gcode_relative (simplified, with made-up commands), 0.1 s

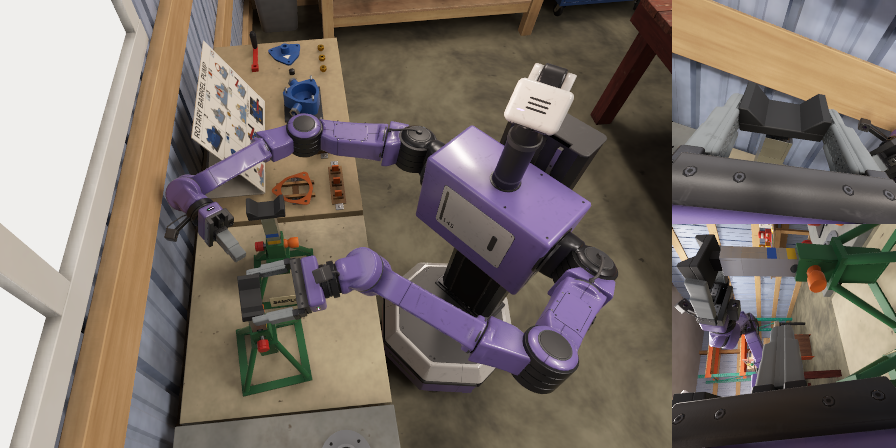R 596 -295 246, 0 99 -14, 24 -13 -96, 0. L 639 -132 351, 86 -50 -8, -49 -86 14, 80. Base. Camera 743 238 1114, -35 -43 -83, -75 66 -3

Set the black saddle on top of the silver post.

T2 G91 G1 X0.9 Y-1.4 Z-1.8 A2.4 B0.8 C0.3 S69.5
